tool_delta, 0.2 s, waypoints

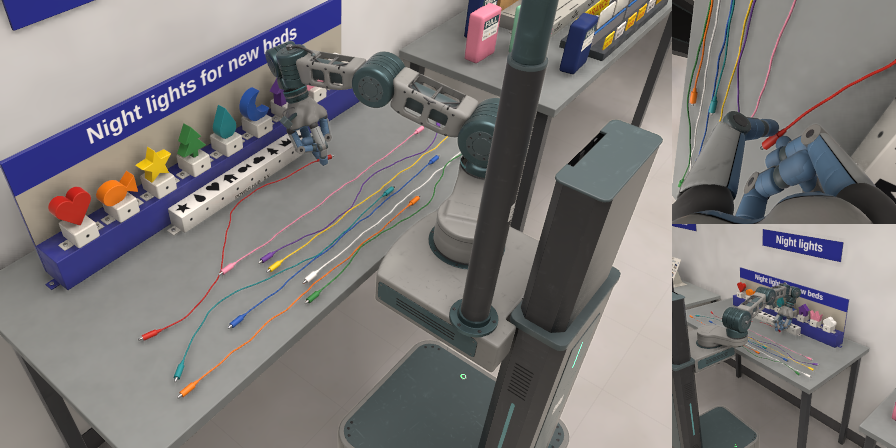R -45 1008 1362, 32 90 -30, -38 41 83, 3, tips 0 -23 156, -16 0 128, 0 -1 145, 22 0 96. Base. Camera 1056, 0 67 74, 100 0 0

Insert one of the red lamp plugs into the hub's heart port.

R521491497494493483497t500513493i499500499m500488490r501500502 B500500500
